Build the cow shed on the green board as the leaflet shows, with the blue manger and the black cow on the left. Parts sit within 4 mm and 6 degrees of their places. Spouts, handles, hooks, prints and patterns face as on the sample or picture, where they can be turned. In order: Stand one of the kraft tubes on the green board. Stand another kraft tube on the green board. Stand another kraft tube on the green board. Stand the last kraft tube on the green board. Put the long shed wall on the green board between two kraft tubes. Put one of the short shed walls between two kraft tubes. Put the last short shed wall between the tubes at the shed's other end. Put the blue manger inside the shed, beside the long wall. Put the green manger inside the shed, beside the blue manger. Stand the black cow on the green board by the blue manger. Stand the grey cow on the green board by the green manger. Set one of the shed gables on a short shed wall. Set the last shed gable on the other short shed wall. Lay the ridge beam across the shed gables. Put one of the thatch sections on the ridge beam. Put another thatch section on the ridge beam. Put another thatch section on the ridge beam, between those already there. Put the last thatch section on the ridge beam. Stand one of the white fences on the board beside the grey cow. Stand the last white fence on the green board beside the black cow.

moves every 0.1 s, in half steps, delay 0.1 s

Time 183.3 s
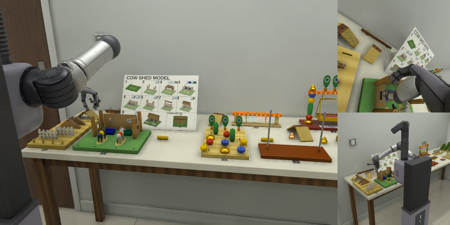C519 R403594563502600499575499567023t513521605i520557605m505557605r492534555e442522508

R426498556502452501500e460516519
R426498559502452501500
R426500559500452503500
R426502559500454503500
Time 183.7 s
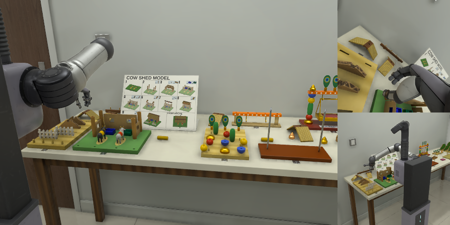C519 R391594573502600500554499584023t513521605i520557605m505557605r492534555e435524511

R427506557500454503500
R429516556502454501500
R440540547502462501500e458548515
R456562534502472501500e466560514
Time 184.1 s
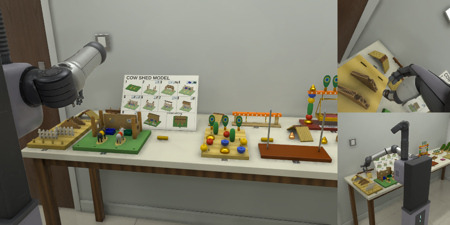C519 R379596583501600500530500596023t513521605i520557605m505557606r492534555e427530514

R474568517502484501500
R487558507
R496536502
R498518499
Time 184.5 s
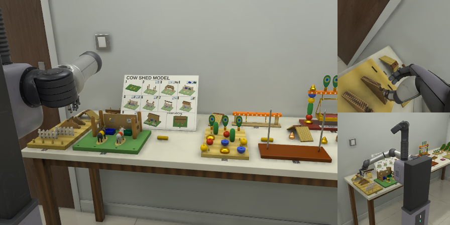C519 R375606586500600500520500598023t513521605i520557605m505557606r492534555e423537515

hold
hold
hold
hold
hold
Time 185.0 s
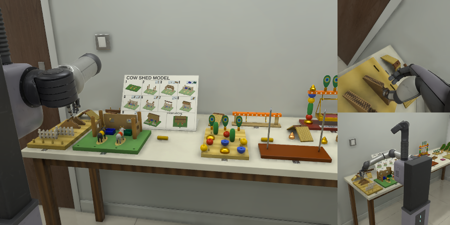C519 R375608586500600500520500598023t513521605i520557605m505557606r492534555e423538515

hold
hold
R500498497
hold
hold
R501498498
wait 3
R500512497500498500500
R500526497
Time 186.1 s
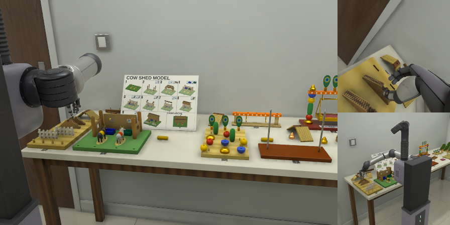C519 R375608586500600500520500598023t513521605i520557605m505557606r492534555e424538515

R500538497
R500540497
R500536497
R500528497
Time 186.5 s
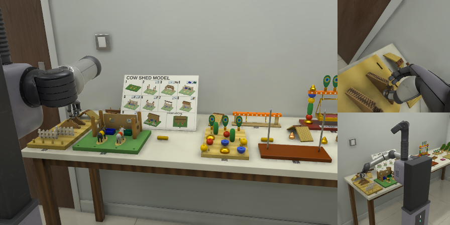C519 R375615586500600500519500598023t513521605i520557605m505557605r492534555e423541515

R498516499
hold
hold
Rt500505500i500496500m500495500
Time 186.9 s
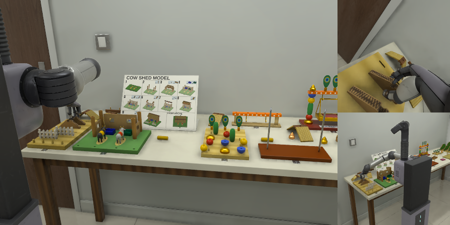C519 R375617586500600500519500598023t513521605i520557605m505557606r492534555e422542515

Ri500495500
Rt500505500i500495500m500494500
Rt500505500i500495500m500494500
Rt500505500i500495500m500494500
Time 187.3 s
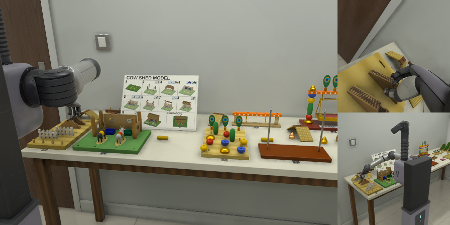C519 R375617586500600500519500598012t513527605i520552605m505551606r492534555e422542515

Rt500505500i500495500m500494500
Rt500500499i500494500m500499499
Rt500505498i500498499m500497498
Rt501508498m500497498r500500498
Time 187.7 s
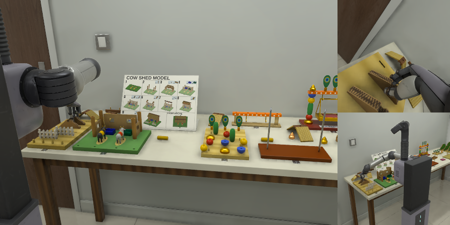C519 R375617586500600500519500598009t513527605i520548606m505549606r492534555e422542515

Rt501509498
Rr500500498
Rt500506498i499497499r500500498
hold
Rr500500498
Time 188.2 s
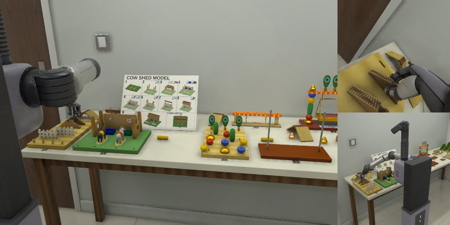C519 R375617586500600500519500598008t513528605i520549605m505549606r492534552e422542515

hold
R500490497
R500474497r500501498
R500450500
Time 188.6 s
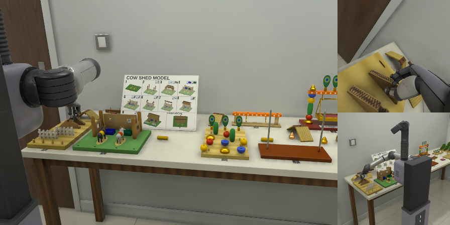C519 R375616586500600500519500598008t513528604i520549605m505549606r492534551e422541515

R500428500e519464495
R501406498500498500500
R505384497500496500500
R520378488500488500500
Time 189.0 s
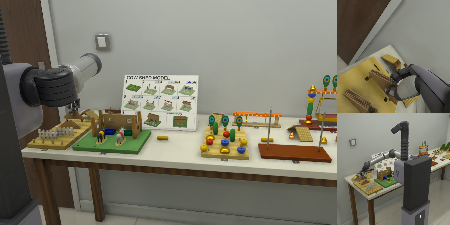C519 R375604586500600500519500598008t513528604i520549605m505549606r492535549e425534515

R544388476500476500500e579436473
R568416465500464500500
R583446458499458502500
R590472456499454502500
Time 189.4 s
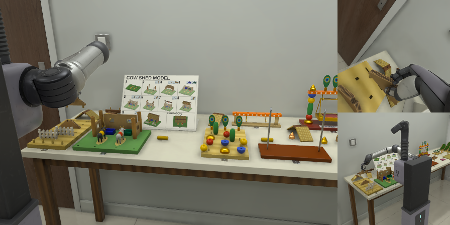C519 R383587582500600501505499600008t513528604i520549605m505549606r492535549e440524509

R590486456500452500500e614500445
R590494456500452500500
R590498456500452500500
R591498455500452500500
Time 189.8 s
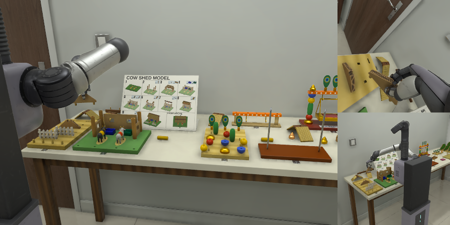C519 R398585575500600500478500597008t513528604i520549605m505549606r492535549e459525499

R591498455500450500500
R590498456500450500500e576534432
R590500456500450500500
R590500456500452497500
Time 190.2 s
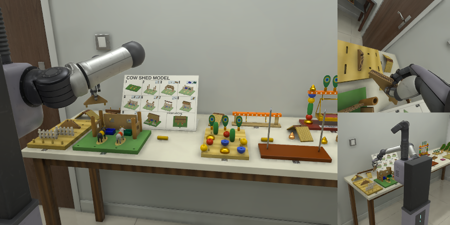C519 R414585568499600500451499587008t513528604i520549605m505549606r492535549e472529488

R590500456500452497500
R590498456501450498500
R590498456500450500500
R590498456500450500500
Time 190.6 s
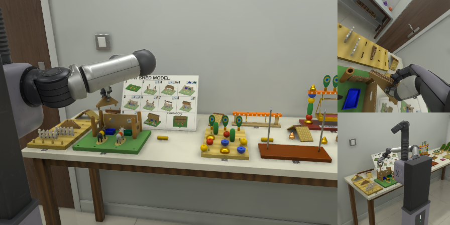C519 R429585561500600500429500571008t513528604i520549605m505549606r492535549e480534478

R590500456500450500500e521528463
R590500456500450500500
R590500456500450500500
R586500458501454498500
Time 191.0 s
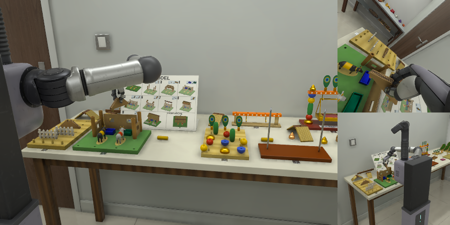C519 R445585553499600500412499548008t513528604i520549605m505549606r492535549e483538472

R578502462501458498500
R566508468500464497500
R550512475498472499500
R532512485498480499500
